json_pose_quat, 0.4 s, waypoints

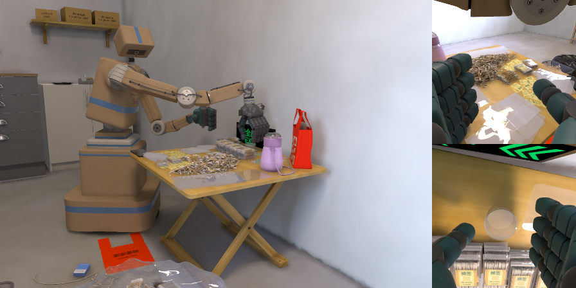R 812 -233 573, 9 0 -100, 64 -77 6, 86, tips 0 -58 180, 43 54 184, 14 54 184, -14 54 184, -43 54 184. L 533 -144 642, -8 -99 -10, -100 8 0, 87, tips 0 58 181, 43 -55 184, 14 -55 184, -14 -55 184, -43 -55 184. Camera 591 -1979 883, 2 98 -20, 100 -1 1
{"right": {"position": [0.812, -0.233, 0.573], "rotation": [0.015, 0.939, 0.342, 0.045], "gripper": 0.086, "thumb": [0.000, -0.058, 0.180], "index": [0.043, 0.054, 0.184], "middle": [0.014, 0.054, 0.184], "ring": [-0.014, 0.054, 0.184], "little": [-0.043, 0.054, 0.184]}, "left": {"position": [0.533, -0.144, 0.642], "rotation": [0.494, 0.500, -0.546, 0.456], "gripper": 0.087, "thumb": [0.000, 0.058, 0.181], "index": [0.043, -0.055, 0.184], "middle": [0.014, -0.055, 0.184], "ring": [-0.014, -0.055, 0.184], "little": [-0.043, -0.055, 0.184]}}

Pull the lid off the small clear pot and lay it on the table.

{"right": {"position": [0.809, -0.233, 0.544], "rotation": [0.014, 0.939, 0.341, 0.045], "gripper": 0.075, "thumb": [0.000, -0.050, 0.180], "index": [0.043, 0.049, 0.184], "middle": [0.014, 0.049, 0.184], "ring": [-0.014, 0.049, 0.184], "little": [-0.043, 0.049, 0.184]}, "left": {"position": [0.534, -0.144, 0.641], "gripper": 0.088, "thumb": [0.000, 0.059, 0.181], "index": [0.043, -0.056, 0.184], "middle": [0.014, -0.056, 0.184], "ring": [-0.014, -0.056, 0.184], "little": [-0.043, -0.056, 0.184]}}
